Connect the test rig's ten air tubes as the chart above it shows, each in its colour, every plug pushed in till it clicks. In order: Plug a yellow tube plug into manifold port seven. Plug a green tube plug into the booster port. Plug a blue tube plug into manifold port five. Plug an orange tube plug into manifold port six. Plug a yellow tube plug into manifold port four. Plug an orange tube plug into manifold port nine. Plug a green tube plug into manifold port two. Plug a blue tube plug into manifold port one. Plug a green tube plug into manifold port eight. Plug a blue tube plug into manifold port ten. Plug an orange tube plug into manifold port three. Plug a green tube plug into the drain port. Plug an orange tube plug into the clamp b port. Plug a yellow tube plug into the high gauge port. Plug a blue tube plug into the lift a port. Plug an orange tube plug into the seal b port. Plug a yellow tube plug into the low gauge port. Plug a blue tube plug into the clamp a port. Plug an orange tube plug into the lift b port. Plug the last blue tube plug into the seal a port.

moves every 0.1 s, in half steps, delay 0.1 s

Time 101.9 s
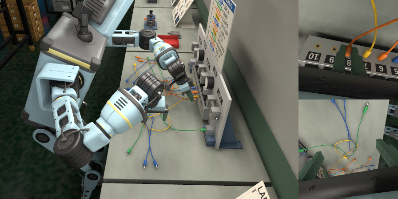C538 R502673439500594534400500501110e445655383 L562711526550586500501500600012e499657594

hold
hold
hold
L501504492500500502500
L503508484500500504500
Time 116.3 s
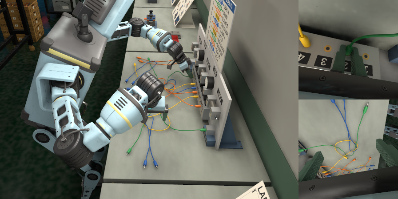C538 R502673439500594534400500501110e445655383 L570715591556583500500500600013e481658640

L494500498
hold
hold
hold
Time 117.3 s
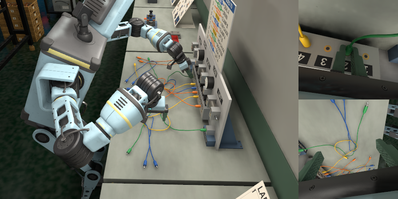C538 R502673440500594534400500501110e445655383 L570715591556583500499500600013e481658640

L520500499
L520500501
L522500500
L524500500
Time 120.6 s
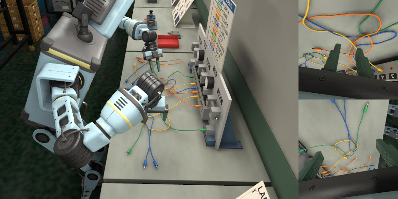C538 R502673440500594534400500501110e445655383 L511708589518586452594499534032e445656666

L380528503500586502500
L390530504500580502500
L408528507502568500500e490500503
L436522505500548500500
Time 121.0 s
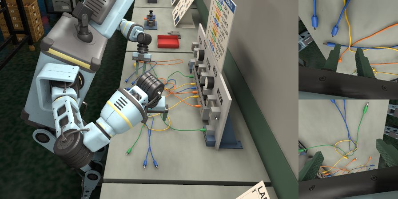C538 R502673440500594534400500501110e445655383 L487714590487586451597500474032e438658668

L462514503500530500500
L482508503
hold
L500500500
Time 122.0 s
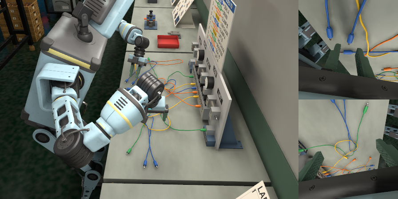C538 R502673439500594534400500501110e445655383 L479719590479586455591501458032e437659668

L497536492500498500500
L500530496500498500500
L500520500
L500512500500498500468
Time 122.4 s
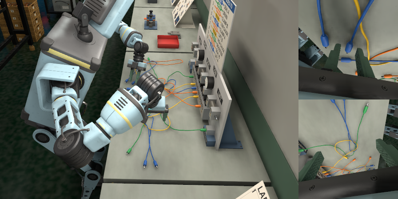C538 R502673439500594534400500501110e445655383 L479727588480586454592501460032e439661668

hold
hold
hold
L502492502
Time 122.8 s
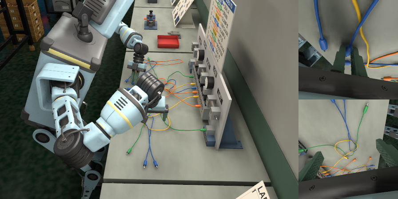C538 R502673439500594534400500501110e445655383 L479729588480586454592501461012e439661668

L504474502500496500500
L514456503500490500500
L528446506500478500500
L551446510500462500500
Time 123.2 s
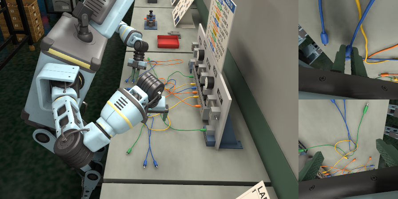C538 R502673440500594534400500501110e445655383 L480723588482587453593501464012e438660668

L579454516500442500500
L602466523502424500500
L618474530502410500500e512488497
L627478533500404500500e522488494
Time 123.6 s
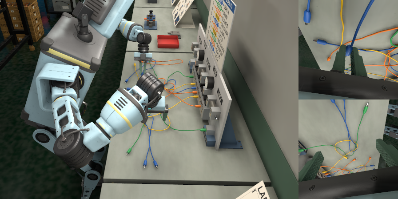C538 R502673440500594534400500501110e445655383 L496713592502587450600501506012e436658669

L627480535500404500500e531492492
L625484535502404500500e545492487
L623484537502406500500e561490478
L619488538502410498500e568492471
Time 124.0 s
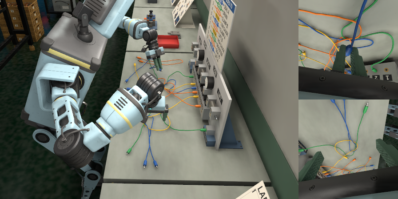C538 R502673440500594534400500501110e445655383 L523708600534587464571501570012e444656667

L613496532502424498500e576494463
L604504527502438500500e575496459
L592514522502454500500e569502457
L579518514502468500500e561506458
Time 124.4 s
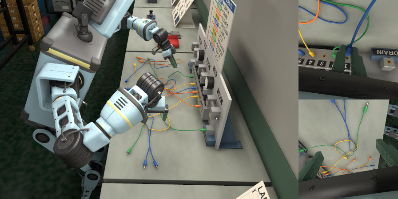C538 R502673439500594534400500501110e445655383 L548707607548587489521501598012e460654659

L561518510502478500500e544506467
L541514507502486500500e530504476
L522510502
L510504501
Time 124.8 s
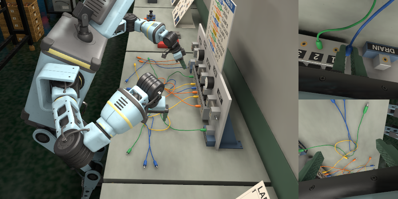C538 R502673439500594534400500501110e445655383 L562710609550587498502501600012e470655652

hold
L500502500500500500500
hold
hold
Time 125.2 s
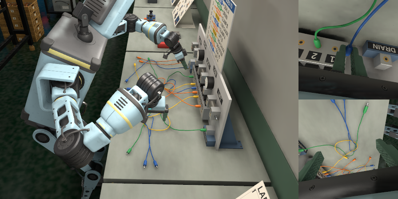C538 R502673440500594534400500501110e445655383 L563710609550587499501500600012e471655651

hold
hold
L498500500
hold
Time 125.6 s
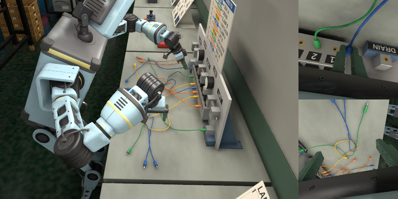C538 R502673440500594534400500501110e445655383 L563711609550587499501500600012e471656651

hold
L499504492
L501510486500498500500
L502514478
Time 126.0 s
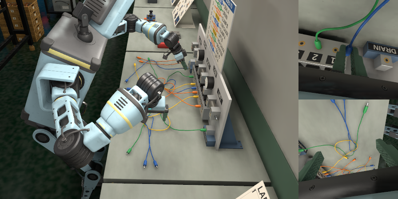C538 R502673440500594534400500501110e445655383 L563711608550587499501500600012e471656651

L504516474
L504516476
L505512482
L507508487
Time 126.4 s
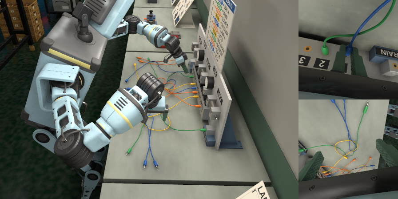C538 R502673439500594534400500501110e445655383 L564715603550587500500500600012e474657648

L507504491
L510502495
L512500499
L512500501
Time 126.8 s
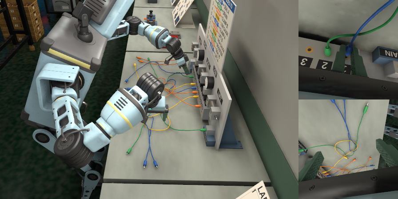C538 R502673439500594534400500501110e445655383 L566716602550587499500500600012e476658646

L514500501
L516500499
L518500499
L520500499
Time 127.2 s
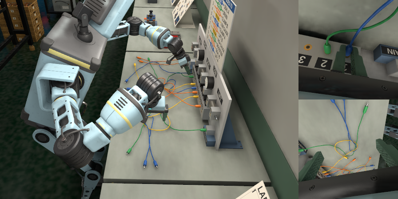C538 R502673440500594534400500501110e445655383 L568715602549587499500500600012e477658644

L518500499
L518500501
hold
L504500500
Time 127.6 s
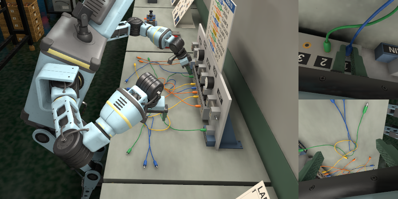C538 R502673440500594534400500501110e445655383 L570715602549587499500500600012e479658643

L494500500
L492500499
hold
L494500498500500502500
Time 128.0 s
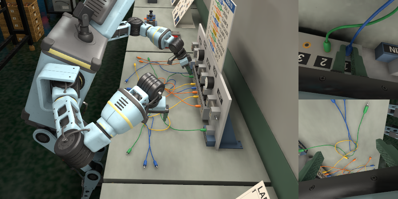C538 R502673439500594534400500501110e445655383 L570716602550586500500500600012e478659644

hold
hold
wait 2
L498498500500500500500
hold
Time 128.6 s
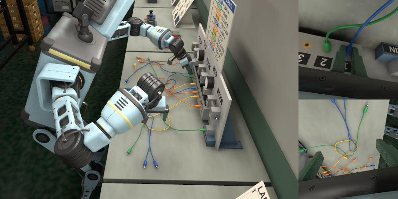C538 R502673439500594534400500501110e445655383 L570716602550586500500500600012e478659644

hold
hold
L500500500
hold
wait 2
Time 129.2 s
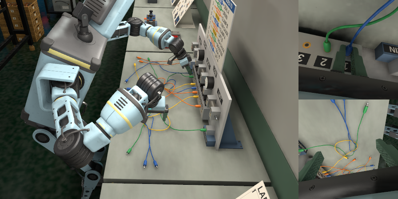C538 R502673440500594534400500501110e445655383 L570716602550586500500500600012e478659643

hold
L500500500500500500516
R500500500500502500500 L498498500
R500504496500512500500 L486490501500502502500
R497510490502526500492 L470480500500504502510
R495518480502548498500 L446468500500514504500
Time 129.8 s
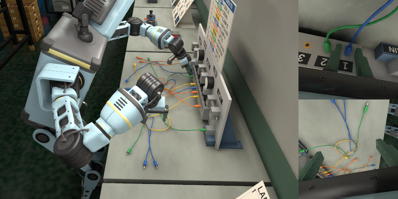C538 R502673439501594534400499505110e444655383 L569715602550587499501500600028e477658644

R492526472502568498491 L426460501500530506518
R492530467504582498500 L406462503501548508500
R491532463506590498493 L394466502501560508520e424484558
R491534461504594496500 L392462504503568510500
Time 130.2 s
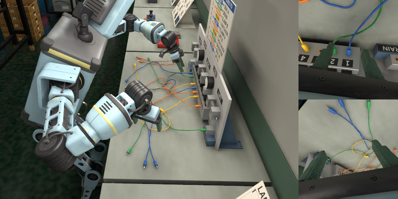C538 R501679433518593531414500550094e430654379 L554707602545588490522500597056e467656654

R489534459504594496492 L396454505505572510515
R489534457504592496500 L402440507505576508500
R487534455502592496492 L408428509504578506511
R485534455500594496500e478496502 L413420510504578506500
